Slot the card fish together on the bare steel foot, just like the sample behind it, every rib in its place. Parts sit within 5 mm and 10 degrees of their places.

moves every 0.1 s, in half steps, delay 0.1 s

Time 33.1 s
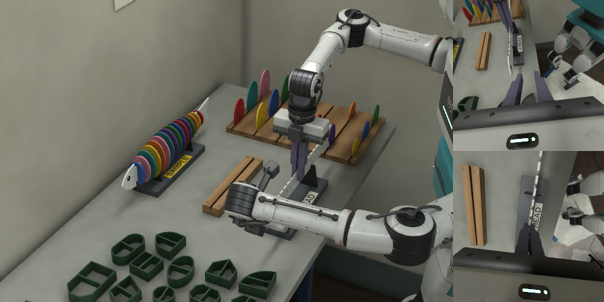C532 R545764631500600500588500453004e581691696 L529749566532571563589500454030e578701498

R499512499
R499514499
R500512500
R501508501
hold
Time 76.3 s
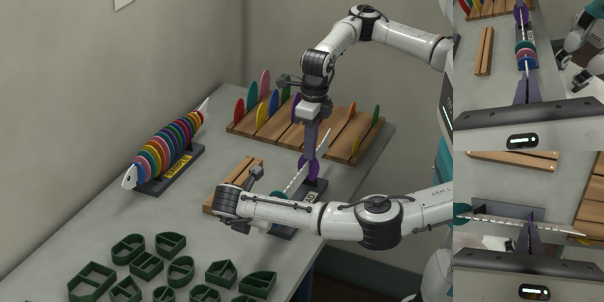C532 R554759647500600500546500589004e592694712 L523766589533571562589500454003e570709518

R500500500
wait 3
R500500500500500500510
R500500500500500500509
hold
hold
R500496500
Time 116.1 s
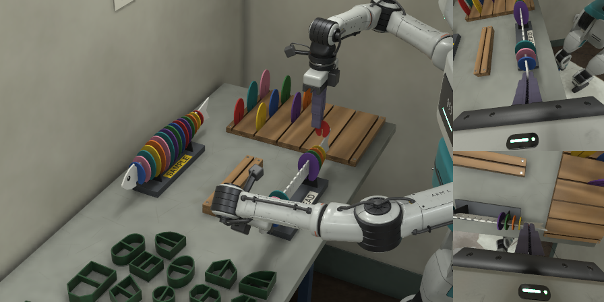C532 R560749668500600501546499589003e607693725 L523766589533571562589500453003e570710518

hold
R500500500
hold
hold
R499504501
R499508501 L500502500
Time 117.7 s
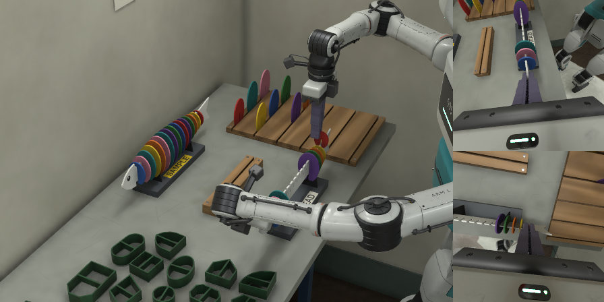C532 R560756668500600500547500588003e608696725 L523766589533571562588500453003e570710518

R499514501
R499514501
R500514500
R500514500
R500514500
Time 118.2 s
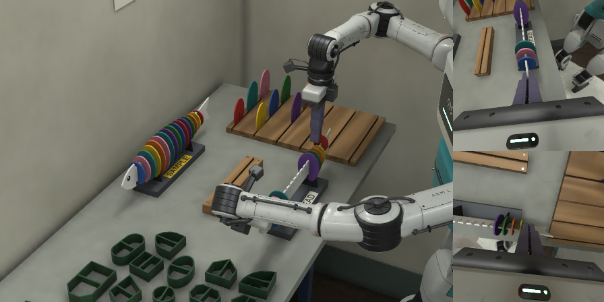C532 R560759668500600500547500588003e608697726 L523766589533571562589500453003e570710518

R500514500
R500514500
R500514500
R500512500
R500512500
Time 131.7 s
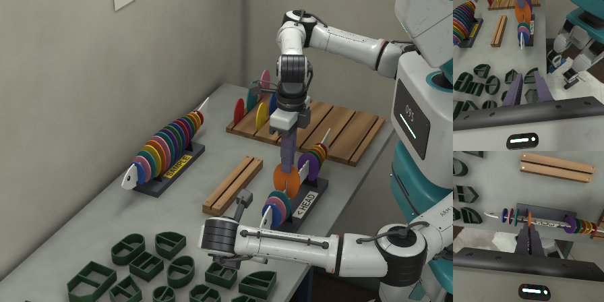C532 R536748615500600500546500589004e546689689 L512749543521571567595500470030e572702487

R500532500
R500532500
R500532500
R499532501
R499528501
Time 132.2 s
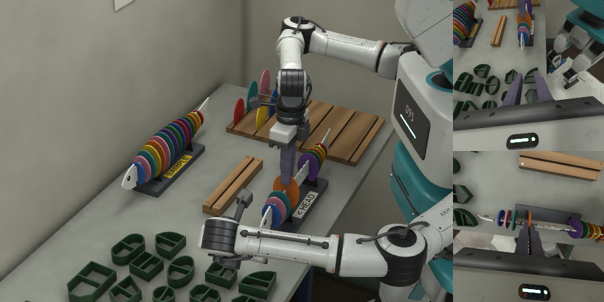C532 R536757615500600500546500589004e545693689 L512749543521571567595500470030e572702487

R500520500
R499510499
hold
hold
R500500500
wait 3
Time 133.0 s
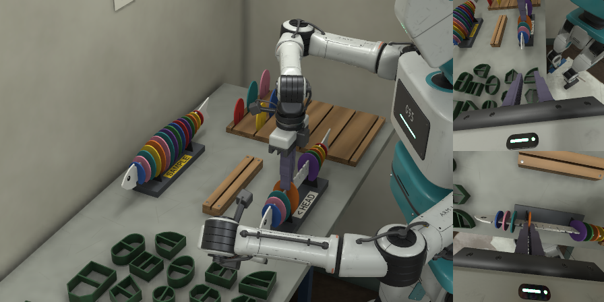C532 R536759615500600500546500589004e545694689 L512749543522571567595500470030e572702487

R500500500500500500510
R500500500500500500509
hold
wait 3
R500496500
R500486500
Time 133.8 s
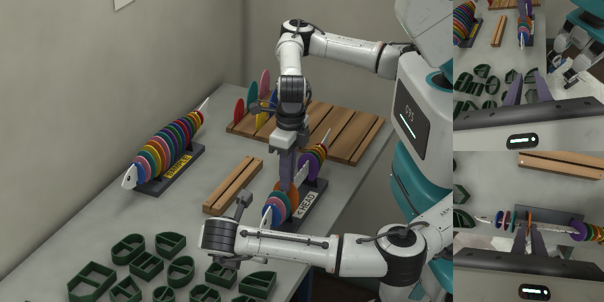C532 R536758615500600500546500589013e545694689 L512749543522571567595500470030e572702487

R500468500
R500442500
R500426514500502500508
R498432547500506500500
R498450581500514500500
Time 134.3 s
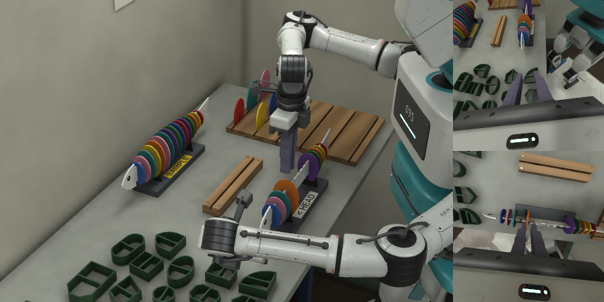C532 R536743619500600500548500588013e548688693 L512749543522571567595500470030e572702487

R496474607500526500500
R496492622500534500500
R497504626501538499500e580512590
R497508626501540499500e587514583
R497508626501540499500e590516572
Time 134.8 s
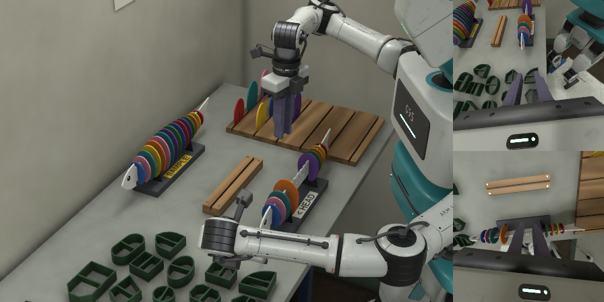C532 R535740652500600499574501568021e568690718 L512748543522571567595500470030e572702487

R496510627501538499500
R496510627503538500500
R496508627503540500500
R496508627503540500500
R497508626501538499500
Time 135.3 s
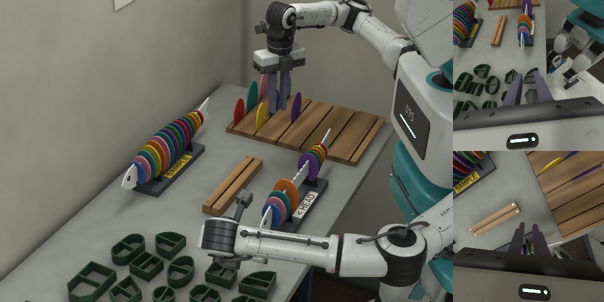C532 R534743688500600499594500535021e592696731 L512749543521571567595500470030e572702487

R496508624500538500500
R495510626501540501500
R495510626503540500500
R495508626503538500500
R495508626503538500500
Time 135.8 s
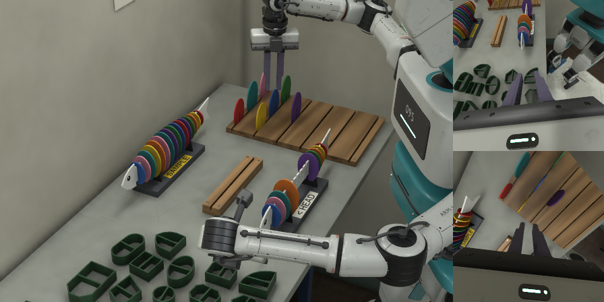C532 R533745723500600499600500498021e605698734 L512749543521571567595500470030e572702487

R495508626503538500500
R493508627503540500500
R492510626503538500500
R492516623503536500500
R492520614503530503500
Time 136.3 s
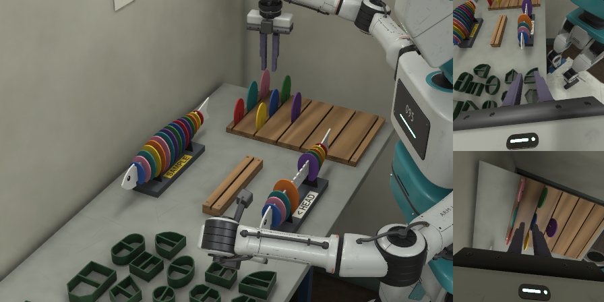C532 R532748758501600498592499462021e600698733 L512749543521571567595500470030e572702487

R493528596503518503500
R494534571503508500500
R493530538e475494491 Le499500499
R491522514504500501500
R494510503
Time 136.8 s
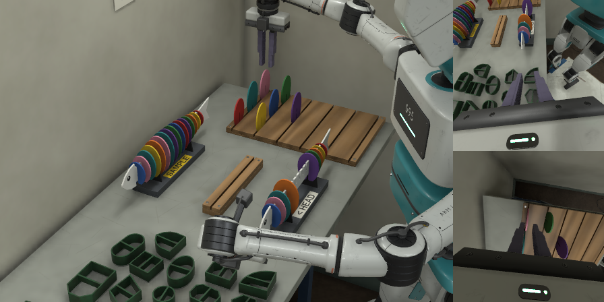C532 R531756775500600499588500453021e591697731 L512748543521571567595500470030e572702487

hold
hold
hold
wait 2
R497500500
hold
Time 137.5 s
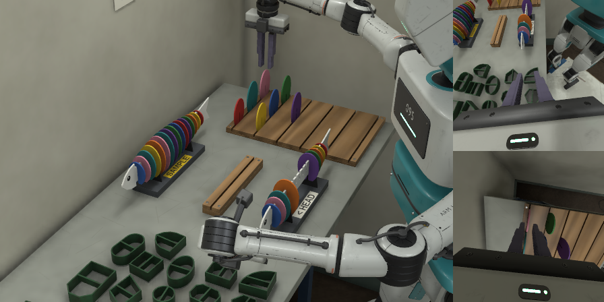C532 R531756775500600500589500453021e592697731 L512749543522571567595500470030e572702487

hold
hold
R500510500
R500522500
R500534500
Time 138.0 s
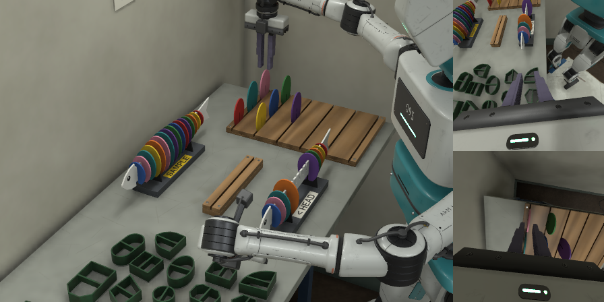C532 R531759775500600500589500454021e592698731 L512749543521571567595500470030e572702487

R500538500
R500530500
R500518500
hold
hold
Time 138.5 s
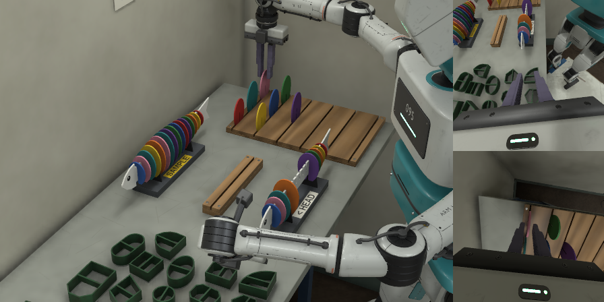C532 R531766775500600500589500453021e592699731 L512749543521571567595500470030e572702487

R500500500500500500480
hold
hold
hold
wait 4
R500486500
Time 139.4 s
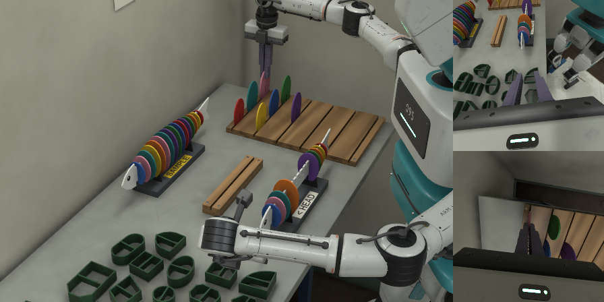C532 R531766775500600500589500453004e592699731 L512749543521571567595500470030e572702487

R500470500
R500446500
R499426496
R500420472500496500500
R502426445500492500500
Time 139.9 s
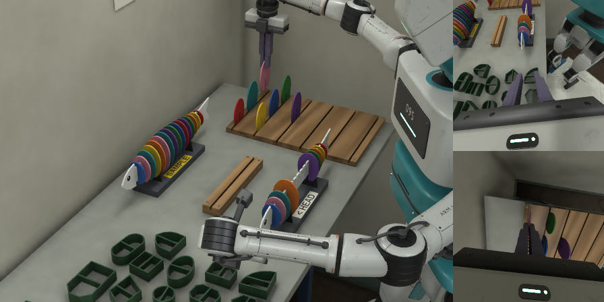C532 R531754774499600500589500453004e592697731 L512749543522571567595500470030e572702487

R505444414500480497500
R507464390499468499500
R508480377499462499500
R508488374496460499500
R507492373496460499500
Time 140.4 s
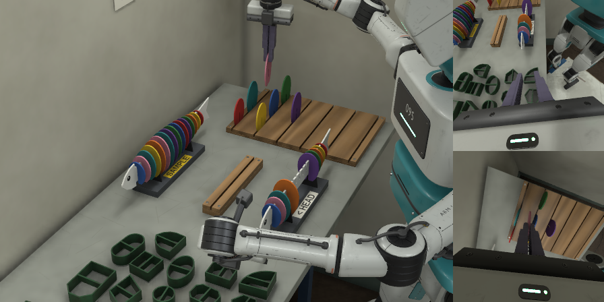C532 R532740746499600502598501478004e603697734 L512749543522571567595500469030e572702487

R505492371496460499500
R505492371496460499500
R505492371497460497500
R505492371499460499500
R505492371497458500500
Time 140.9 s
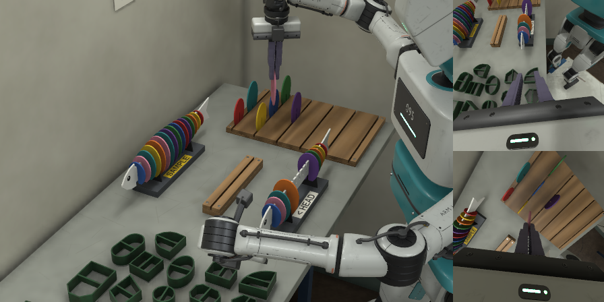C532 R534737711500600501599500516004e600696733 L512749543522571567595500469030e572702487

R507492373496458499500e449488485 Le499500499
R505490371497460497500e441480480
R505490371499460499500
R505490371497460500500
R505492371496460499500
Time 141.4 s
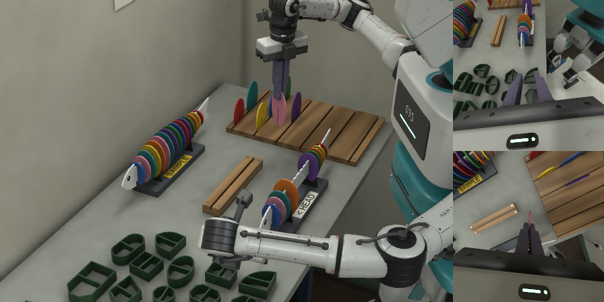C532 R536734677499600501585500553004e582691727 L512749543522571567595500469030e572702487

R505492371497460497500
R505490371499460499500
R505490374497460500500e419470426
R507494376497462500500
R505500380497466500500
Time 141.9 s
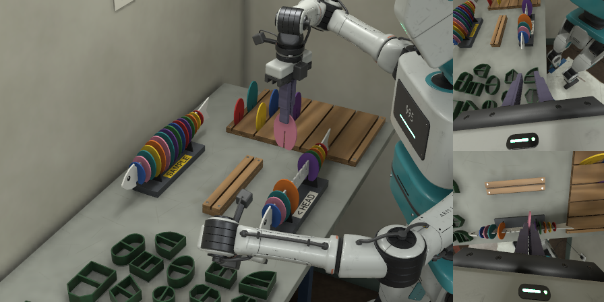C532 R538731642500600501559499581004e558684707 L512749543522571567595500469030e572702487

R504512395497476500500
R502522419
R502526453497496500500
R500524480
R500514494
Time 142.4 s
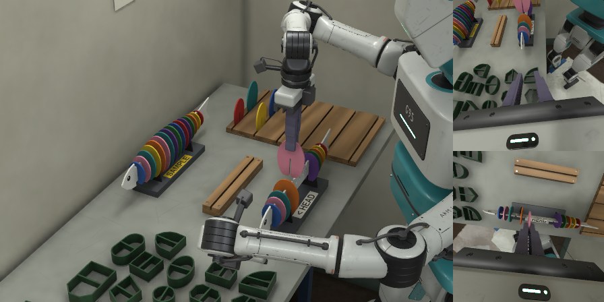C532 R539736620500600500546500589004e549684693 L512749543522571567595500470030e572702487

hold
R500500500
hold
hold
R499508499503502500500
R499516499
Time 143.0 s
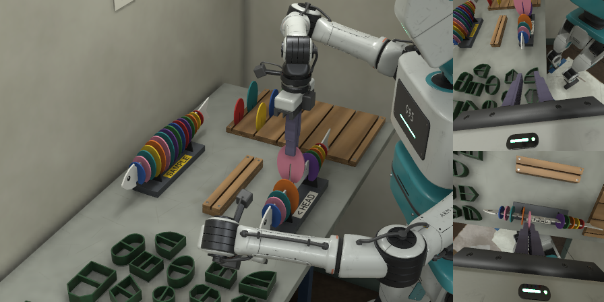C532 R539738619500600500547500588004e548685692 L512749543521571567595500470030e572702487

R499522499
R499526501
R501528501
R500528500e501504504
R500530500e500508503
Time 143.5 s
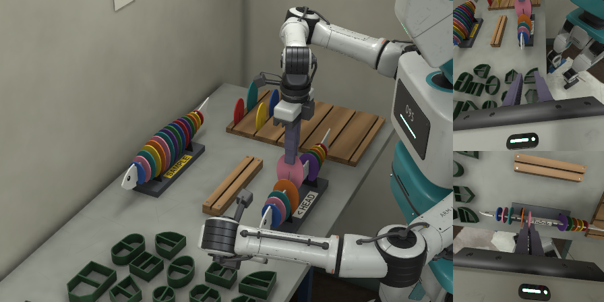C532 R539744619500600500547500588004e548687693 L512748543521571567595500470030e572702487

R500530500e499514501
R500530500
R500530500
R500530500
R500530500
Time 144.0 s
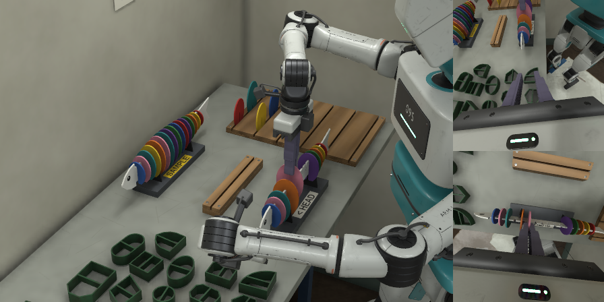C532 R539752619500600501547500588004e548691693 L512749543521571567595500470030e572702487

R499530501
R499530501
R500524500
R499518499
hold
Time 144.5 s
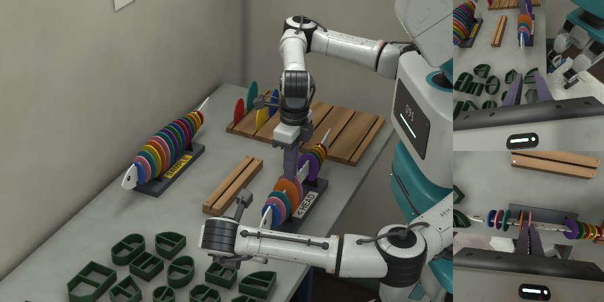C532 R539759619500600501547499588004e547694693 L512749543521571567595500470030e572702487

R500506500
hold
hold
R500500500
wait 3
R500500500500500500510
R500500500500500500509
hold
hold
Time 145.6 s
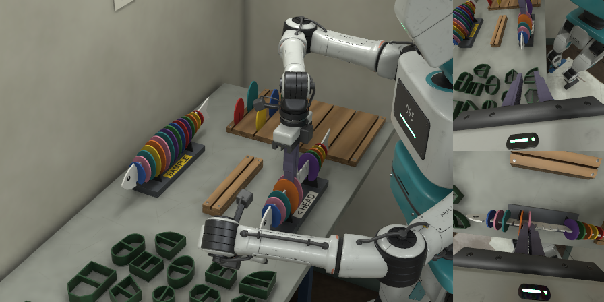C532 R539759619500600501547500588009e547694693 L512749543522571567595500470030e572702487

R500496500
R500486500
R497466500
R499438501
R498424516500502500508
